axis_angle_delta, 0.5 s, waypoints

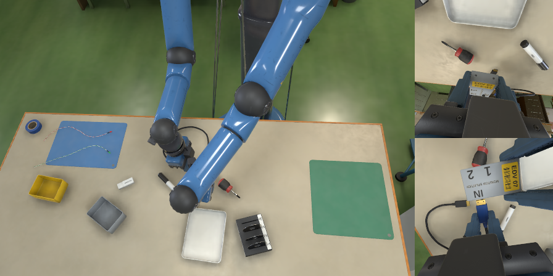R 495 -16 114, -5 16 -99, 98 22 -1, 19. L 538 61 112, -50 -11 -86, 21 -98 0, 50. Base. Camera 830 332 1100, -40 -30 -87, -44 89 -10

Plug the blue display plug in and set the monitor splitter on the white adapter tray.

right position: -0.2 0.6 0.0; rotation: 0.63 0.55 0.55 0.8; gripper: 0.0
left position: 0.0 -0.4 0.0; rotation: -0.11 0.05 0.99 3.0; gripper: 4.0
base: 0.0 0.0 0.0
